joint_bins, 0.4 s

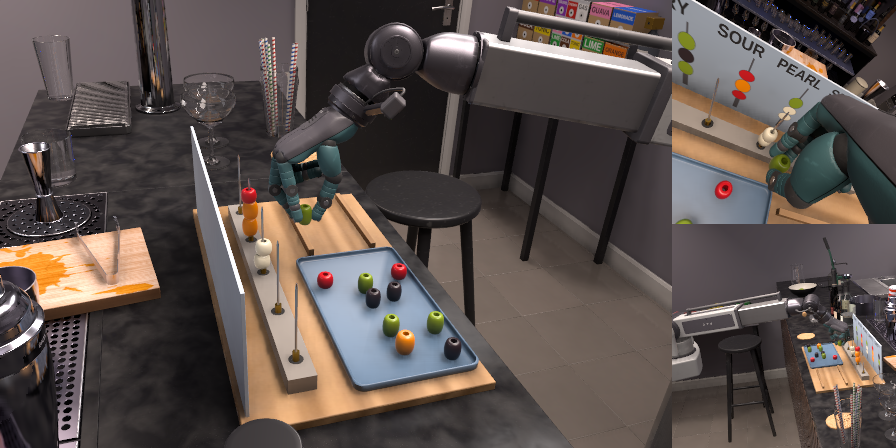R joints 34 98 197 13 -62 -7, 723 -387 113, 6 13 -99, 90 -44 0, 11, tips 15 32 122, 24 57 122, 6 61 123, -8 29 70, -17 30 62. Torso joints 699. Base. Camera 1088 220 471, -50 -73 -47, -84 55 4

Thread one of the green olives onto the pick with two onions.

122 137 165 124 121 135 0 128 128 128 128 128 128 128 128 128 128 128 127 128 129 127 128 128 128 128
